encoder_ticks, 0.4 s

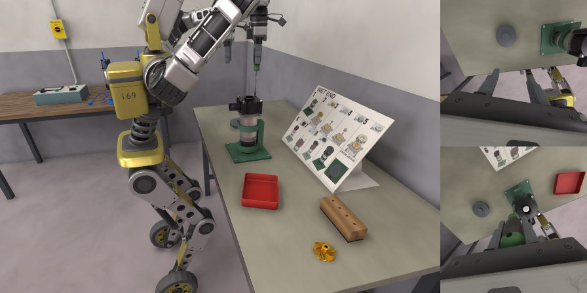R joints 138 9 -116 77 -41 89 76, 428 -18 397, 0 0 -100, -33 -94 0, 33. L joints 130 48 -104 104 120 -99 28, 391 210 368, 0 -1 -100, -45 -89 0, 58. Torso joints 370. Base. Camera -27 -910 565, 27 83 -49, 95 -32 -2
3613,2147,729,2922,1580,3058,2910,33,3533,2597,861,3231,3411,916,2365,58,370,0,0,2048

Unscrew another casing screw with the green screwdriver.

3534,2171,837,2921,1485,3110,2356,23,3531,2596,860,3230,3410,917,2364,58,370,0,0,2048
